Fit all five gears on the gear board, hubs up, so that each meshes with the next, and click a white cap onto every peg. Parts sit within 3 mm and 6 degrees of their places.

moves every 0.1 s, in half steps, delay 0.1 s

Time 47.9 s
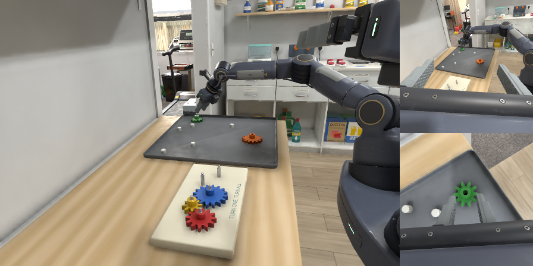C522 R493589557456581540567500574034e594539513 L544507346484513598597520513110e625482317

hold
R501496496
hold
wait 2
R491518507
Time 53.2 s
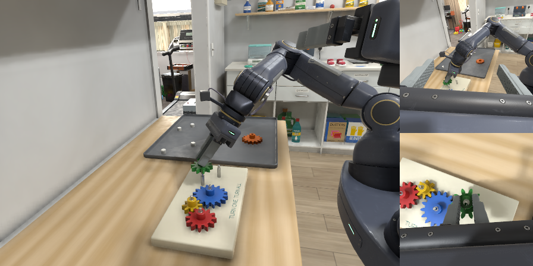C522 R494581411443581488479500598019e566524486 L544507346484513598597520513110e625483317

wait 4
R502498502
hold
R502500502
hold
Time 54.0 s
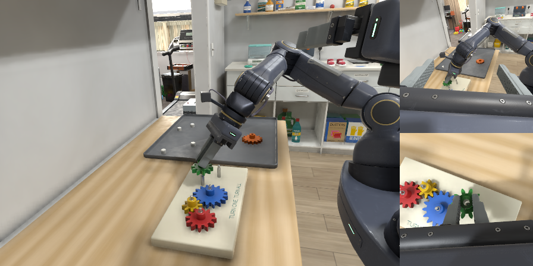C522 R494581410442580486478500597019e566525486 L544507346484513598597520513110e625483317

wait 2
R502502500500502500500
R502508502500504500500
R502514500
R502516500
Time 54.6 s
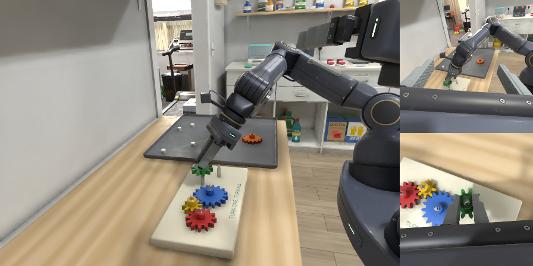C522 R494583411442581488479500598019e566525486 L544507346484513598597520513110e625483317

R502516500
R502514500
R502508500
hold
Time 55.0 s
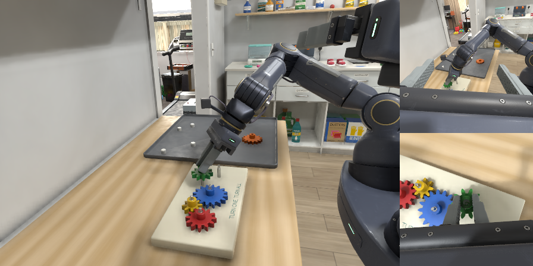C522 R494585411442580487479500598019e565526486 L544507346484513598597520513110e625482317

hold
R502500500
R502494500
R502492500
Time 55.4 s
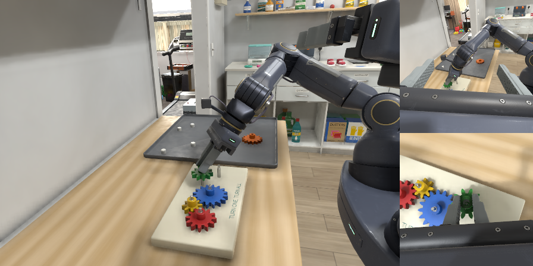C522 R494585411442581487479500598019e565526486 L544507346484513598597520513110e625483317

hold
hold
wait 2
R504502501
R504506501
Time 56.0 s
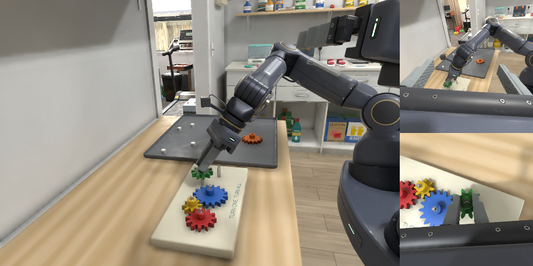C522 R494585410442581487479500598019e565526486 L544507346484513598597520513110e625483317

R502510500
hold
R502502500
hold
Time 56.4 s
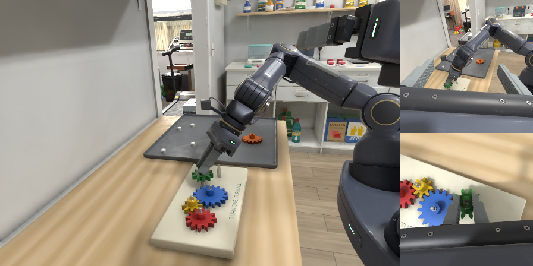C522 R494586410442581487479500598019e565526486 L544507346484513598597520513110e625483317

hold
R502510500
R502520500
R502524500
R502520500
R504518501
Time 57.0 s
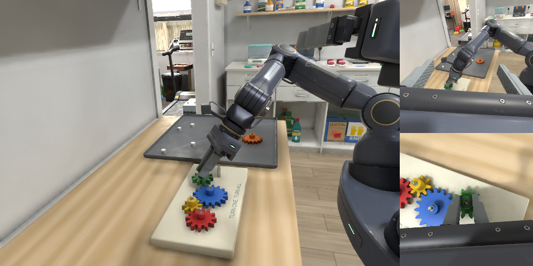C522 R494590410442581487479500598019e564528486 L544507346484513598597520513110e625483317

R504514501
R502508500
hold
hold
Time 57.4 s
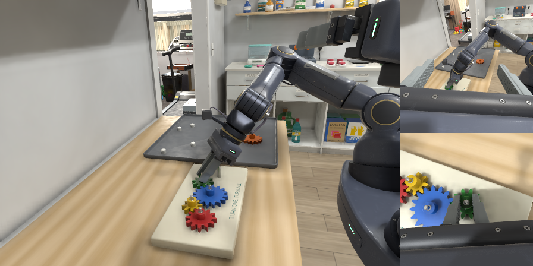C522 R494593410442580488479500598019e564529486 L544507346484513598597520513110e625483317

hold
R502502502500500500515
hold
hold
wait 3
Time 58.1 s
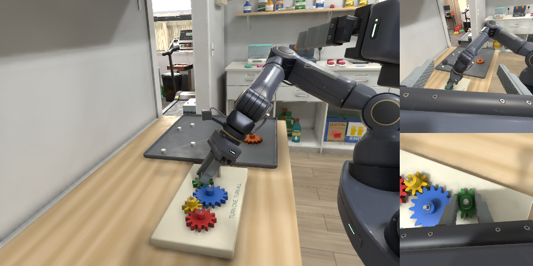C522 R494593411442580488479500598034e564529486 L544507346484513598597520513110e625483317

R502496500
hold
hold
hold
R512472502e508490503
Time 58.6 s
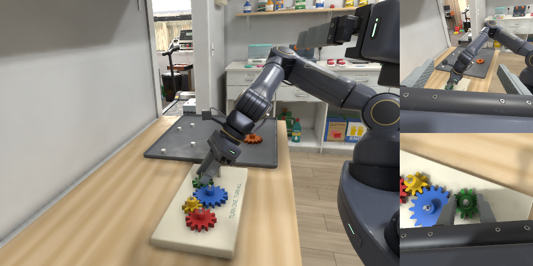C522 R494593411442580488479500598034e564529486 L544507346484513598597520513110e625483317

R525446509500502500500e523474509
R545430530500508498500e546454522
R558436554500516498500e563448530
R566456579500526498500e576450538
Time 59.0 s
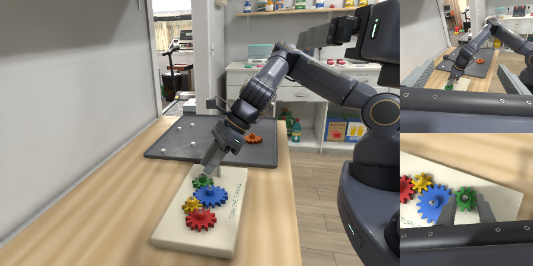C522 R500582415442581490483500599034e572521490 L544507346484513598597520513110e625482317

R567482593498532498500e581460541
R569494604499536496500e590464540
R567498602499534496500e593464532
R569500602501534496500e597464527
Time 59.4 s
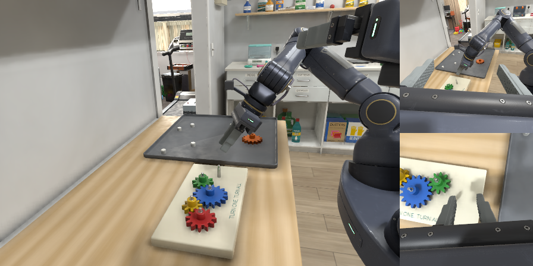C522 R512578431442581500502501600034e585515496 L544507346484513598597520513110e625482317

R569498602501536496500e600464519
R569498604499536496500e603468511
R569498604499536496500e609466502
R569498602501534496500e606468494
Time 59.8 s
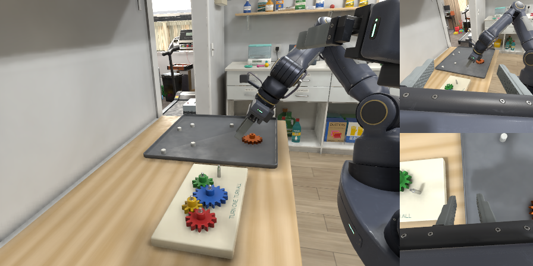C522 R527578455447583515530502595034e612506501 L544507346484513598597520513110e625482317

R570498600501534496500e603474487
R569496602501536496500e599480485
R568500600499534496500e590492488
R558518598499532496500e567504497
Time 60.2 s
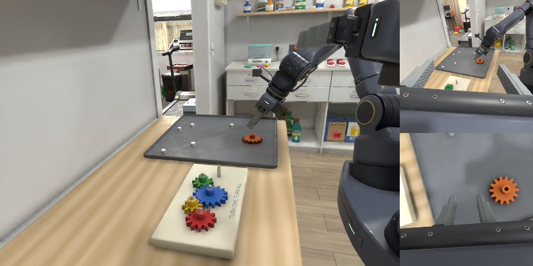C522 R541578476454584527552501585034e633502498 L544507346484513598597520513110e625482317

R543538590500528498500e540512505
R520550565500518498500e506518515
R501550536e481520520
R494534515e480514516
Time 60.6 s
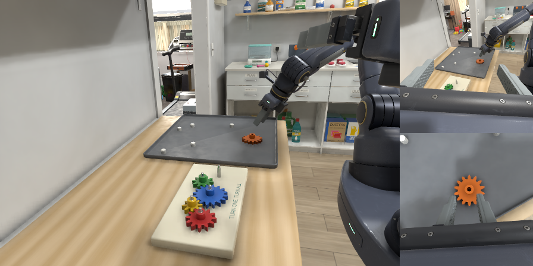C522 R548584491460585533565501576034e638504500 L545507346484513598597520513110e625482317

R498512504502502500500e489506507
Re496502499
hold
R500502500
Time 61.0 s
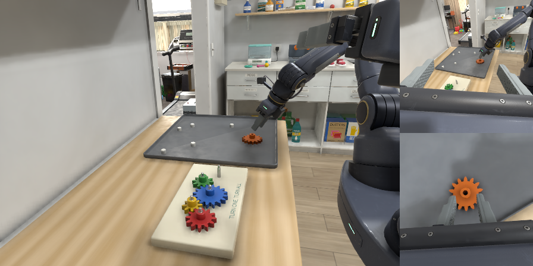C522 R547589493461585534566500575034e635506502 L544507346484513598597520513110e625482317

R491520507
R480540514
R478544515
R482538514
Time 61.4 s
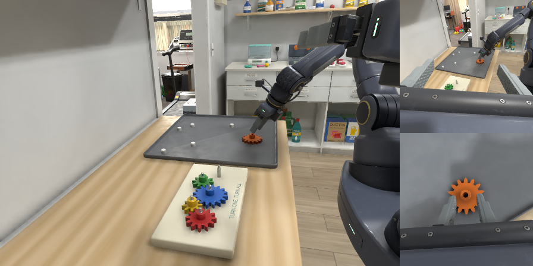C522 R545593494461585534566500575034e632509505 L545507346484513598597520513110e625483317

R491522509
hold
hold
R502498498
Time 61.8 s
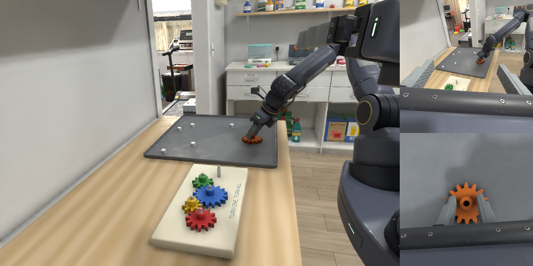C522 R542598496461585534566500575034e628514508 L544507346484513598597520513110e625482317

hold
hold
R500498498500500500465
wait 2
R502500500
hold
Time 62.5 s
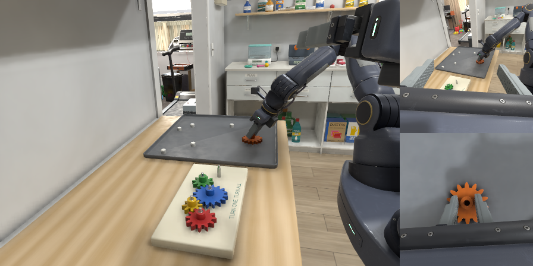C522 R542598496461585534566500575021e628514508 L544507346484513598597520513110e625482317

hold
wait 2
R501474496e509488491
R497446492500498500500e517470478
R489418476500494500500e517456466
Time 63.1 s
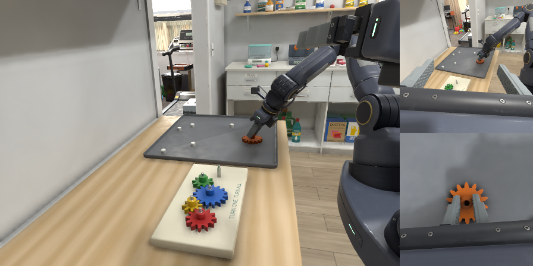C522 R542595496461585534566500575020e629511506 L544507346484513598597520513110e625483317

R479410459500488500500e510458467
R468426437500478500500e490474481
R460452422500468500500e472492496
R456478416500464500500e457508508
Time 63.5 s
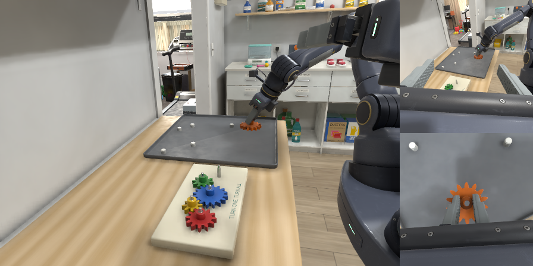C522 R538580488458585531559500581020e630505502 L545507346484513598597520513110e625482317

R457490412500462502500e448516513
R459498414500462502500
R459498412500460500500
R459498414500462500500
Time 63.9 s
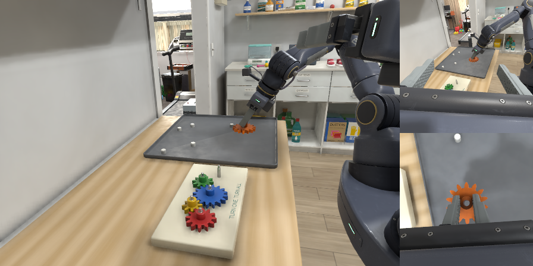C522 R530578471451585519536500593020e620508504 L544507346484513598597520513110e625482317

R459498412498462500500e431528507
R461498414498462500500e431530505
R461498414500462500500e428530499
R459496412500462502500e426528492
